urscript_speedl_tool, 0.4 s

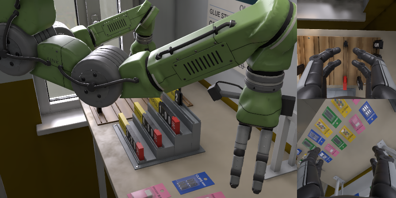R 185 378 480, 0 100 0, 39 0 92, 126, tips 18 -74 147, 18 74 147, -18 74 147, -18 -74 147. L -39 488 1165, -10 96 27, 94 0 34, 29, tips 19 23 147, 18 -22 147, -18 -22 146, -18 22 146. Base. Camera 1429, -1 46 89, 100 2 0

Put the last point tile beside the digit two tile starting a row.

speedl(in_tool([0.001, 0.000, 0.000, 0.00, 0.00, 0.00]), a=5) # right
rq_move(0) # right
set_thumb([0.000, 0.000, 0.000]) # right
set_index([0.000, 0.000, 0.000]) # right
set_middle([0.000, 0.000, 0.000]) # right
set_ring([0.000, 0.000, 0.000]) # right
speedl(in_tool([0.090, -0.008, 0.094, 0.02, 0.01, 0.00]), a=5) # left
rq_move(195) # left
set_thumb([0.000, 0.000, 0.000]) # left
set_index([0.000, 0.000, 0.000]) # left
set_middle([0.000, 0.000, 0.000]) # left
set_ring([0.000, 0.000, 0.000]) # left
set_base([0.000, 0.000, 0.000])
